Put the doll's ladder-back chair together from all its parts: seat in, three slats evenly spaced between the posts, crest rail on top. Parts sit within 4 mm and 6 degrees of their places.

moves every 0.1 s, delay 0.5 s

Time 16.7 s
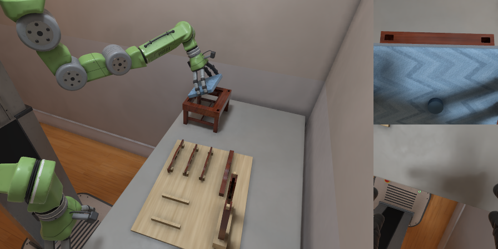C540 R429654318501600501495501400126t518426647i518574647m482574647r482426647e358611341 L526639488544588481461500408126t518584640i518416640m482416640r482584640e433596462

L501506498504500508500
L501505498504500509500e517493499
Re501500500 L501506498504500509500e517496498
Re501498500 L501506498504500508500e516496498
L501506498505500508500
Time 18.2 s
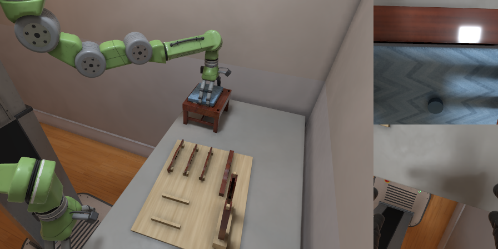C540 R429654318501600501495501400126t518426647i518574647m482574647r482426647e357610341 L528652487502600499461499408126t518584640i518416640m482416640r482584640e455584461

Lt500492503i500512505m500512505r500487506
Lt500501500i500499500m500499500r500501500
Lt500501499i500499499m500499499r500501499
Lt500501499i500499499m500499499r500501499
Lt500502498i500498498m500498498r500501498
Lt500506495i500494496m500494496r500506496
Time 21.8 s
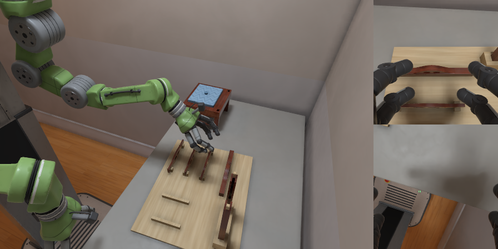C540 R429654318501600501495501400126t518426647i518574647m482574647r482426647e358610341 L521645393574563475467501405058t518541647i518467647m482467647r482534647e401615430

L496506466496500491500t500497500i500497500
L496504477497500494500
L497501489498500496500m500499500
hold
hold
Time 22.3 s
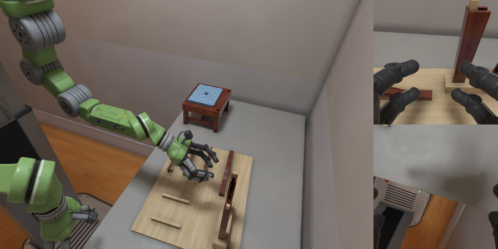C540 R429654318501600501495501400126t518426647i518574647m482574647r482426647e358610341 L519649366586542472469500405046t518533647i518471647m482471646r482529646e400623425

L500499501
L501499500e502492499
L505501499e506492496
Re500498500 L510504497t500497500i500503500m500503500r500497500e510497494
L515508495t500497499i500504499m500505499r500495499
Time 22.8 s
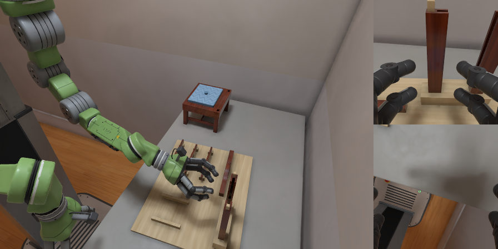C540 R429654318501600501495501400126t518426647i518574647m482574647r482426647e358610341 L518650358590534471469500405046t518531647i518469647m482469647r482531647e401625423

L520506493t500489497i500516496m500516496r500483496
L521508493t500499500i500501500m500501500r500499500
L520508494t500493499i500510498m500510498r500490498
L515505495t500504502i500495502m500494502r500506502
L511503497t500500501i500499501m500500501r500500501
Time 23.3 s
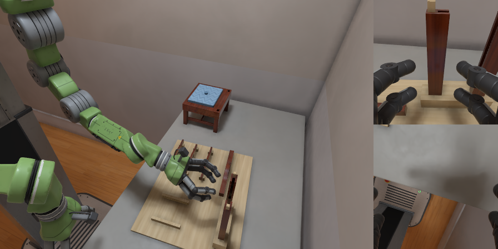C540 R429654318501600501495501400126t518426647i518574647m482574647r482426647e357610341 L521651357590534471469500405043t518529647i518470647m482470647r482530647e404624421

L506502498t500497501i500502502m500502502r500498502
L503501499i500503500m500504500r500496500
Lt500495500i500504500m500505500r500495500
Lt500499500i500501500m500501500r500498500
Lt500488496i500518494m500518493r500481493
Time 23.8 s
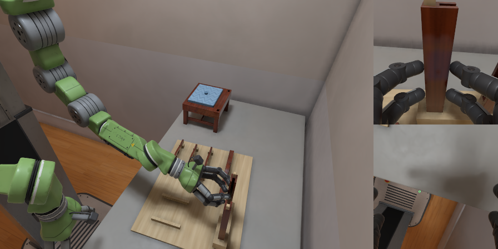C540 R429654318501600501495501400126t518426647i518574647m482574647r482426647e357610341 L531655353590534471469500405030t518524646i518478645m482478646r482522646e413623416

Lt500477489i500534483m500535482r500466482
Lt500469483i500543473m500544472r500456472
Li500542474m500543473
L499499501
L499499502r500458474
hold
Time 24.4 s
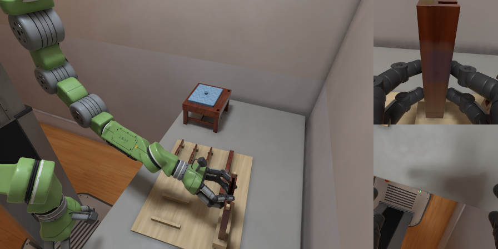C540 R429654318501600501495501400126t518426647i518574647m482574647r482426647e357609341 L533656353590534471469500405022t518519646i518481646m482481646r482519646e414623415

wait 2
L499491501e501492500
L499481501
L499470503
L499468507501500501500
L502469521
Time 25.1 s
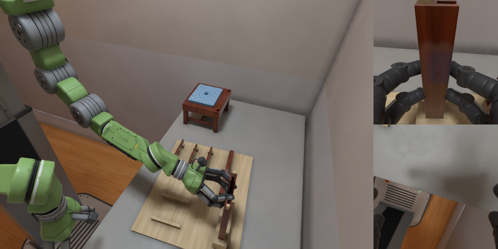C540 R429654318501600501495501400126t518426647i518574647m482574647r482426647e357609341 L533656353590534471469500405021t518518645i518481646m482481646r482518646e414623415

L505477536500501500500
L506485548
L507487552
L507489554500501500500
L508489554
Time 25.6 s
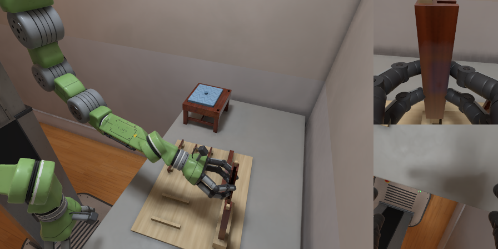C540 R429654318501600501495501400126t518426647i518574647m482574647r482426647e357609341 L533643357589534471469500405021t518518645i518481646m482481646r482518646e412617418

L507489554
L507489553
L507489553501501500500
L507490553
L507490553500501500500
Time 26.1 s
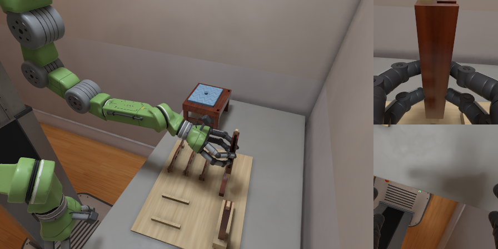C540 R429654318501600501495501400126t518426647i518574647m482574647r482426647e357609341 L536637383589534469467499406021t518518645i518481646m482481646r482518646e408614428

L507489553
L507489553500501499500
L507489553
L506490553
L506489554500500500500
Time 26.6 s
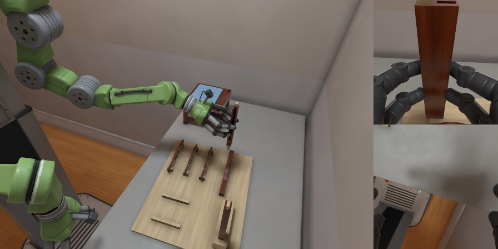C540 R429654318501600501495501400126t518426647i518574647m482574647r482426647e357609341 L540632411588535468466500406021t518518645i518481646m482481646r482518646e408615434

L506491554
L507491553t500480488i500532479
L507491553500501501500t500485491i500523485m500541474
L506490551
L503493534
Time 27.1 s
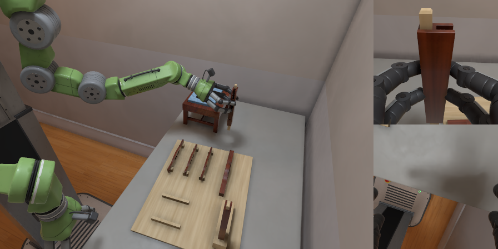C540 R429654318501600501495501400126t518426647i518574647m482574647r482426647e357609341 L544627438588534466464500407005t518511643i518490643m482482646r482518646e414614442

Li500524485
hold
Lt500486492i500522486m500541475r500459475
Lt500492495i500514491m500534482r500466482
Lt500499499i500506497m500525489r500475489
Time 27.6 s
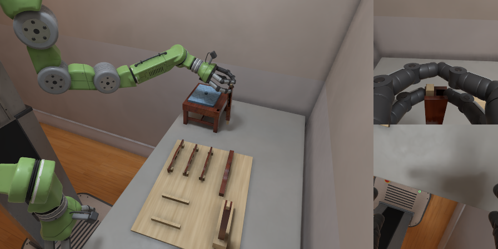C540 R429654318501600501495501400126t518426647i518574647m482574647r482426647e357609341 L547623464587534465463499407000t518506641i518496640m482482646r482517646e423609453

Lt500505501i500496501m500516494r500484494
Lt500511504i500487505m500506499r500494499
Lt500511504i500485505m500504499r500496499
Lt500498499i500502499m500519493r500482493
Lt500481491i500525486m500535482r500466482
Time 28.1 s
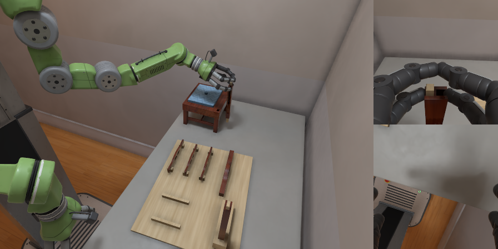C540 R429654318501600501495501400126t518426647i518574647m482574647r482426647e357609341 L547623463587534465463499407000t518508641i518497640m482482646r482518646e423609453

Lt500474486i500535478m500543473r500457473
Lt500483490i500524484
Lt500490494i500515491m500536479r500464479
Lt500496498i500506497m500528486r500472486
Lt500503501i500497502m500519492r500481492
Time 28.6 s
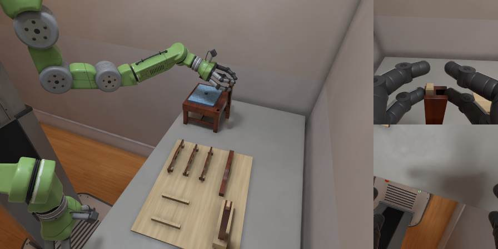C540 R429654318501600501495501400126t518426647i518574647m482574647r482426647e357609341 L547623464587534465463499407000t518509641i518495640m482482646r482518646e423609453

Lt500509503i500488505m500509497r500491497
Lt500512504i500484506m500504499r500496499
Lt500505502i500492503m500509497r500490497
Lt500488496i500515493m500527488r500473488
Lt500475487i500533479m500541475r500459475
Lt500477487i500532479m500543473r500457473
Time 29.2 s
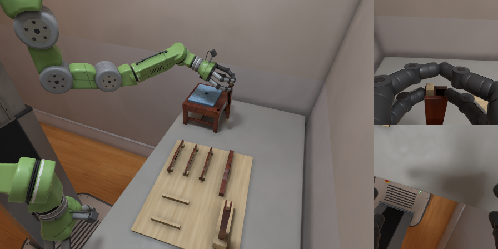C540 R429654318501600501495501400126t518426647i518574647m482574647r482426647e357609341 L547623464587534465463499407001t518512642i518494641m482481646r482519646e423609453

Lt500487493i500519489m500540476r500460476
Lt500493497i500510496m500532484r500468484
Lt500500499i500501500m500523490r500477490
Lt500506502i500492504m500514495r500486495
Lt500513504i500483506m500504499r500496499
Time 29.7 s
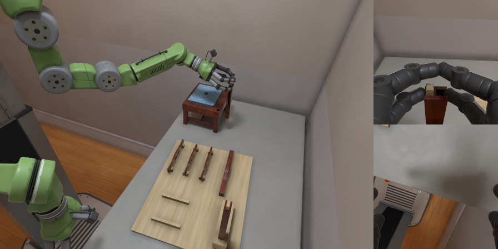C540 R429654318501600501495501400126t518426647i518574647m482574647r482426647e357609341 L547623464587534465463499407000t518508641i518498638m482482646r482518646e423609453

Lt500511504i500484506m500504499r500496499
Lt500495498i500505497m500520492r500480492
Lt500478490i500528484m500536481r500464481
Lt500473486i500536477m500543473r500457473
Lt500483491i500523485
Lt500490495i500515492m500537479r500463479
Lt500496498i500506498m500529486r500471486
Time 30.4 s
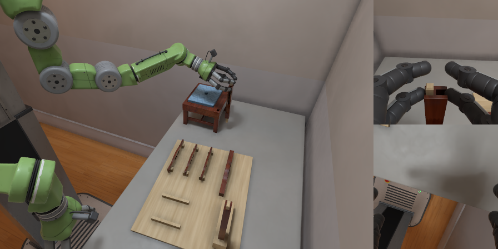C540 R429654318501600501495501400126t518426647i518574647m482574647r482426647e357609341 L547623464587534465463499407021t518520645i518483645m482480646r482519646e423609453

Lt500503501i500498502m500520492r500480492
Lt500509503i500489505m500510497r500490497
Lt500513504i500483506m500504499r500496499
Lt500502501i500496502m500515495r500485495
Lt500485493i500519489m500532484r500469484
Lt500473486i500535478m500543473r500457473
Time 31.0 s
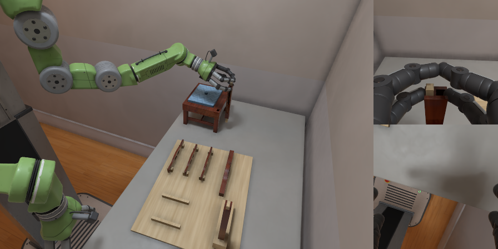C540 R429654318501600501495501400126t518426647i518574647m482574647r482426647e357609341 L547623464587534465463499407000t518509641i518497639m482482646r482518646e423609453

Lt500480489i500528482
Lt500489494i500516491m500538478r500462478
Lt500495498i500507497m500529486r500470485
Lt500502501i500498502m500521492r500479492
Lt500508503i500489505m500511496r500489496
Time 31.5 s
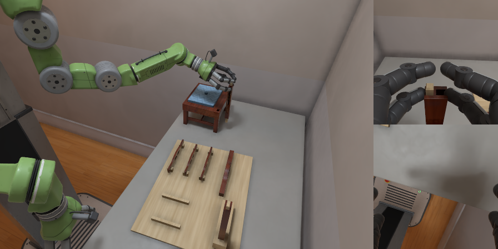C540 R429654318501600501495501400126t518426647i518574647m482574647r482426647e357609341 L547623464587534465463499407000t518508640i518497638m482482646r482518646e423609453

Lt500513504i500483506m500504499r500496499
Lt500502501i500496501m500515494r500485494
Lt500486493i500519489m500531484r500468484
Lt500473486i500535478m500543473r500457473
Lt500480489i500527483
Lt500489494i500515491m500538478r500462478
Lt500495498i500507498m500529486r500470486
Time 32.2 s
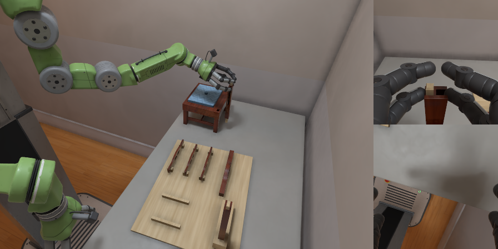C540 R429654318501600501495501400126t518426647i518574647m482574647r482426647e357609341 L547623464587534465463499407016t518518644i518486644m482481646r482519646e423609453

Lt500502501i500498502m500521492r500479492
Lt500508503i500489505m500511497r500489496
Lt500512504i500483506m500504499r500496499
Lt500507502i500489504m500508497r500492497
Lt500490496i500513494m500525489r500475489
Lt500476488i500532481m500540477r500460477
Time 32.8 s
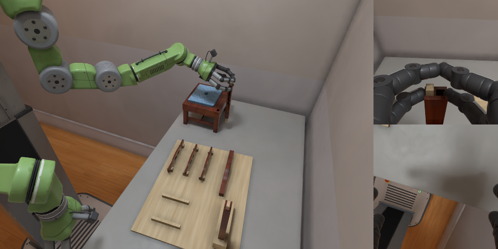C540 R429654318501600501495501400126t518426647i518574647m482574647r482426647e357609341 L547623464587534465463499407000t518509641i518497639m482482646r482518646e423609453

Lt500476487i500533479m500543473r500457473
Lt500486492i500519487m500541475r500459475
Lt500493497i500510495m500533483r500467483
Lt500499500i500502500m500524489r500476489
Lt500506503i500493504m500515495r500485495
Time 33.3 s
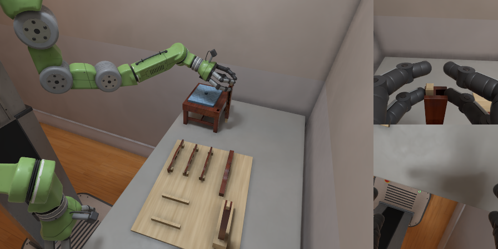C540 R429654318501600501495501400126t518426647i518574647m482574647r482426647e357609341 L547623464587534465463499407000t518508640i518497639m482482646r482518646e423609453

Lt500512504i500484506m500505498r500495498
Lt500511504i500484506m500504499r500496499
Lt500497499i500503499m500519493r500482493
Lt500480491i500526486m500535482r500466482
Lt500473485i500536476m500543473r500457473
Lt500482489i500525483
Lt500490495i500514492m500536480r500464480
Lt500497499i500505498m500528487r500472487
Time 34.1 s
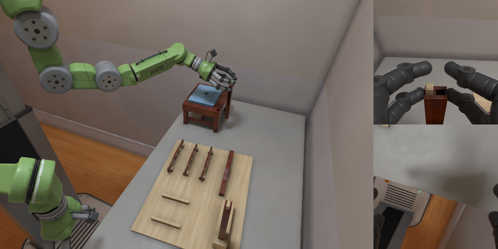C540 R429654318501600501495501400126t518426647i518574647m482574647r482426647e357609341 L547623464587534465463499407020t518519645i518483645m482480646r482519646e423609453

Lt500503501i500497502m500519492r500481492
Lt500510503i500488505m500509497r500491497
Lt500512504i500483506m500503499r500496499
Lt500505502i500492503m500509497r500490497
Lt500488495i500515493m500527488r500473488
Lt500474487i500534480m500541476r500459476
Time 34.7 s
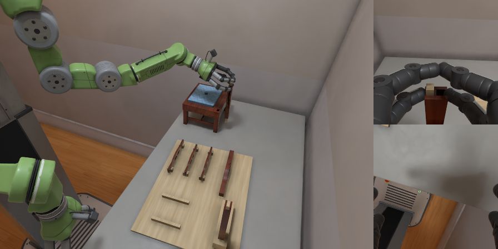C540 R429654318501600501495501400126t518426647i518574647m482574647r482426647e357609341 L547623464587534465463499407000t518509641i518497639m482482646r482518646e423609453

Lt500477488i500532480m500543474r500457473
Lt500487493i500519489m500540476r500460476
Lt500493497i500510495m500532484r500468483
Lt500500499i500501500m500523490r500476490
Lt500506502i500492503m500514495r500486495
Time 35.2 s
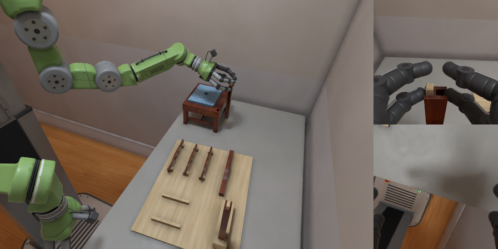C540 R429654318501600501495501400126t518426647i518574647m482574647r482426647e357609341 L547623464587534465463499407000t518508640i518497639m482482646r482518646e423609453

Lt500513504i500483506m500504499r500496499
Lt500511504i500484506m500504499
Lt500497499i500504499m500519493r500481493
Lt500479491i500527486m500535482r500465482
Lt500473486i500536477m500543473r500457473
Lt500482490i500525483
Lt500486492i500519487m500541474r500459474
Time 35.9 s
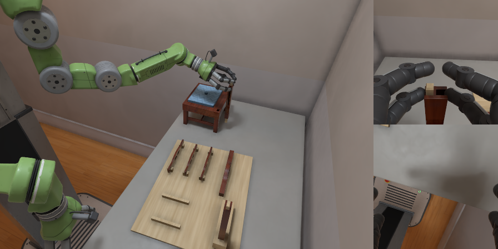C540 R429654318501600501495501400126t518426647i518574647m482574647r482426647e357609341 L547623464587534465463499407019t518519644i518484644m482481646r482519647e423609453

Lt500492496i500511494m500534482r500466482
Lt500499499i500503499m500525488r500475488
Lt500506502i500494503m500516494r500484494
Lt500512504i500485506m500506498r500494498
Li500485506m500505498r500494498
Lt500494498i500507497m500523490r500476490
Lt500478489i500529482m500538478r500462478
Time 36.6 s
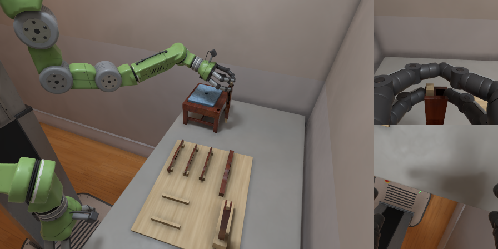C540 R429654318501600501495501400126t518426647i518574647m482574647r482426647e357609341 L547623464587534465463499407000t518508641i518497639m482482646r482518646e423609453

Lt500475487i500534478m500543474r500457473
Lt500485492i500520487m500542475r500459474
Lt500492496i500511494m500534482r500466482
Lt500499500i500502500m500525489r500475489
Lt500506502i500493503m500516494r500484494
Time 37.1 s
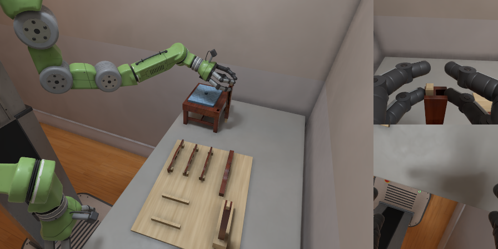C540 R429654318501600501495501400126t518426647i518574647m482574647r482426647e357609341 L547623464587534465463499407000t518509640i518497639m482482646r482518646e423609453

Lt500512504i500484506m500506498r500494498
Lm500505499
Lt500494498i500507497m500523491r500476490
Lt500478489i500529483m500538478r500462478
Lt500475486i500534478m500543473r500457473
Lt500485492i500520487m500542474r500459474
Lt500493496i500511495m500534482r500466482
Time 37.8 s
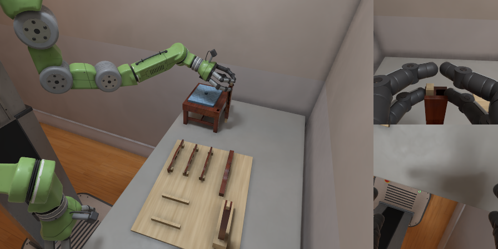C540 R429654318501600501495501400126t518426647i518574647m482574647r482426647e357609341 L547623464587534465463499407013t518517643i518488643m482481646r482519646e423609453

Lt500499500i500502500m500525489r500475489
L499497501t500506502i500493503m500516494r500484494
L501492506t500512504i500485506m500506498r500494498
L504485512t500511504i500485506m500506499
L508478518500501500500t500494498i500507497m500523490r500477490
L510474522t500477489i500529483m500538478r500462478
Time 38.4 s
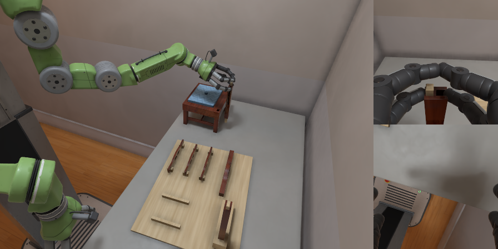C540 R429654318501600501495501400126t518426647i518574647m482574647r482426647e357609341 L547623464587534465463499407000t518508640i518497638m482482646r482518646e423609453

L510472524500501499500t500474486i500534478m500543473r500457473
L510472524t500485492i500520487m500541475r500459475
L509471524t500493496i500511494m500534482r500467482
L508472524500501500500t500499500i500502500m500525489r500475489
L506476527t500506502i500493503m500516494r500484494
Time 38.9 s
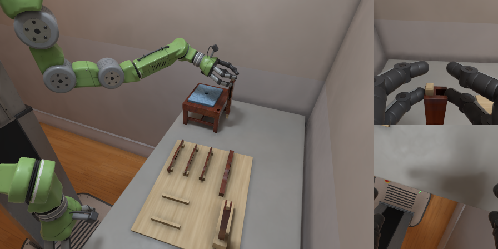C540 R429654318501600501495501400126t518426647i518574647m482574647r482426647e357609341 L550616469587534465463499407006t518513642i518491642m482481646r482518646e428604458

L502481529t500512505i500484507m500506499r500494499
L498486531t500511504m500506499r500495499
L495489531t500494497i500507496m500524490r500477490
L493493529t500477488i500530482m500539478r500462478
L493497524t500474486i500534478m500543473r500457473
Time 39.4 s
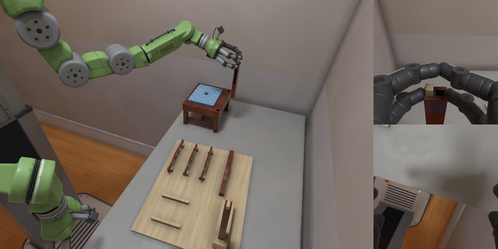C540 R429654318501600501495501400126t518426647i518574647m482574647r482426647e357609341 L555603482587533463461499408000t518509641i518497639m482482646r482518646e436593467

L494503514t500486492i500520487m500541474r500459474
L495505506t500493497i500511495m500534482r500466482
L497504501t500499500i500502500m500525489r500475489
Lt500506502i500493504m500516494r500484494
Lt500512504i500484506m500506498r500494498
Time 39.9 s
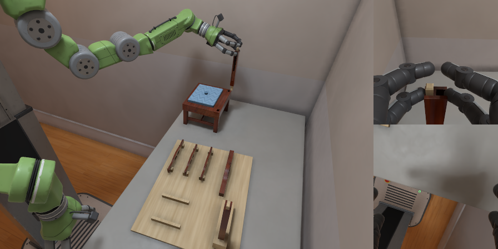C540 R429654318501600501495501400126t518426647i518574647m482574647r482426647e357609341 L554598498587533463461499408000t518508640i518497638m482482646r482518646e439587476

L498498499
Lt500494498i500507496m500523490r500477490
Lt500478489i500529483m500538478r500462478
Lt500474486i500534478m500543473r500457473
Lt500485492i500521487m500542474r500458474
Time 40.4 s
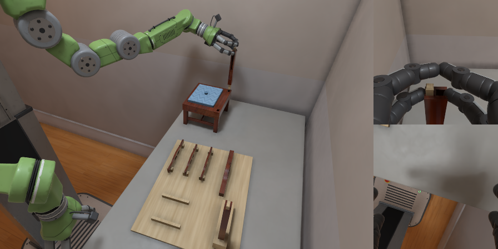C540 R429654318501600501495501400126t518426647i518574647m482574647r482426647e357609341 L553600501587533463461499408001t518511642i518494640m482481646r482518646e438587477

Lt500487493i500517490m500540476r500460476
Lt500494496i500509496m500533483r500467483
Lt500500499i500501500m500524489r500476489
Lt500507503i500492504m500515495r500485495
Lt500512505i500483507m500505499r500495499
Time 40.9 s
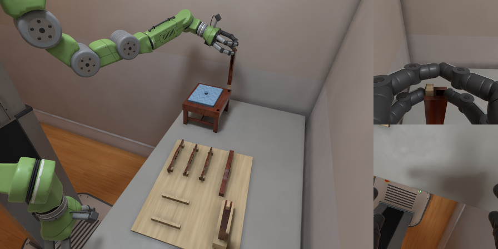C540 R429654318501600501495501400126t518426647i518574647m482574647r482426647e357609341 L553600501587533463461499408000t518508640i518498638m482482645r482518646e438587477

Lt500509504i500486506m500508498r500493498
Lt500492496i500509495m500525489r500475489
Lt500476488i500531481m500540477r500460477
Lt500475486i500533478m500543473r500457473
Lt500487493i500519488m500541475r500459475
Lt500494497i500510496m500533483r500467483
Lt500501500i500501501m500525489r500476489
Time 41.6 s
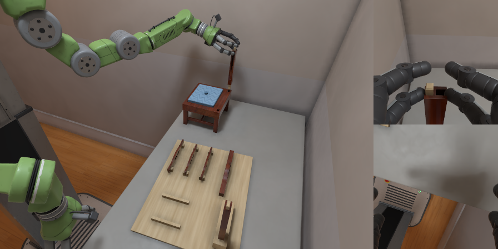C540 R429654318501600501495501400126t518426647i518574647m482574647r482426647e357609341 L553600501587533463461499408019t518519645i518484644m482481646r482519646e438587477

Lt500507502i500492504m500515494r500485494
Lt500513505i500483507m500505499r500495499
Lt500509504i500487505m500507498r500492498
Lt500492497i500510495m500525489r500475489
Lt500476488i500531481m500540477r500460477
Lt500475487i500533479m500543473r500457473
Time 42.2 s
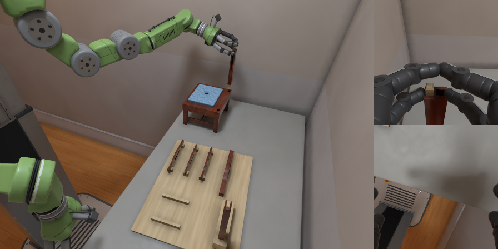C540 R429654318501600501495501400126t518426647i518574647m482574647r482426647e357609341 L553600501587533463461499408000t518511641i518496640m482482646r482518646e438587477

Lt500486492i500519488m500541475r500459475
Lt500493496i500509495m500533482r500467482
Lt500500499i500501500m500525489r500476489
Lt500506502i500492504m500515494r500485494
Lt500512504i500483507m500505498r500495498
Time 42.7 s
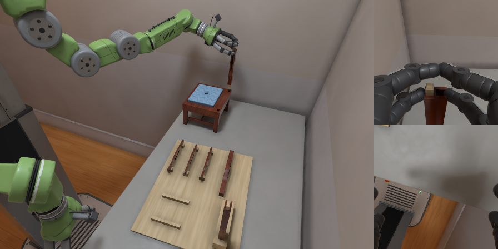C540 R429654318501600501495501400126t518426647i518574647m482574647r482426647e357609341 L553600501587533463461499408000t518508640i518498638m482482646r482517646e438587477

Lt500509504i500487506m500508498r500492498
Lt500493497i500509495m500525489r500475489
Lt500477489i500531481m500540477r500461477
Lt500475487i500533479m500543473r500457473
Lt500486493i500519489m500541476r500459475
Lt500493497i500509496m500533483r500467483
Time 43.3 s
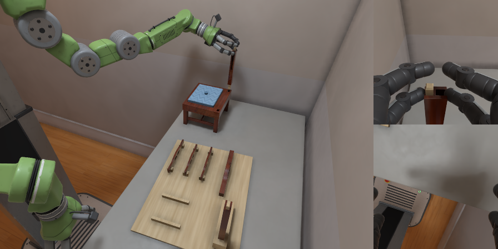C540 R429654318501600501495501400126t518426647i518574647m482574647r482426647e357609341 L553600501587533463461499408017t518518644i518485644m482480646r482519646e438587477

Lt500500499i500501500m500524489r500476489
Lt500506502i500492503m500515494r500485494
Lt500513505i500483507m500505499r500495499
Lt500509504i500487506m500507498r500492498
Lt500493497i500510495m500525489r500475489
Lt500476488i500531481m500540477r500460477
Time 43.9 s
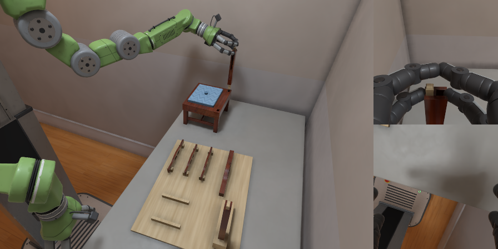C540 R429654318501600501495501400126t518426647i518574647m482574647r482426647e357609341 L553600501587533463461499408000t518509641i518497639m482482646r482518646e438587477

Lt500475486i500533478m500543473r500457472
Lt500486492i500518488m500541475r500459474
Lt500493496i500509495m500533482r500467482
Lt500499500i500501501m500525489r500476489
Lt500506502i500492504m500515494r500485494
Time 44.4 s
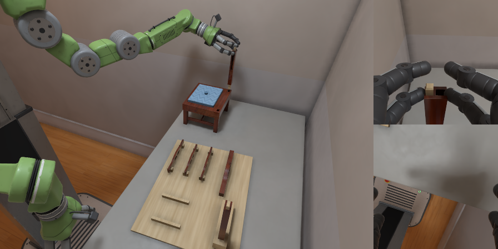C540 R429654318501600501495501400126t518426647i518574647m482574647r482426647e357609341 L553600501587533463461499408000t518508640i518497638m482482646r482518646e438587477

Lt500513505i500483507m500505499r500495499
Lt500510503i500487505m500507497r500492497
Lt500493497i500509495m500525489r500475489
Lt500476488i500531482m500540477r500460477
Lt500475487i500533479m500543473r500457473
Lt500486492i500519488m500541475r500459475
Lt500493497i500509496m500533483r500467483
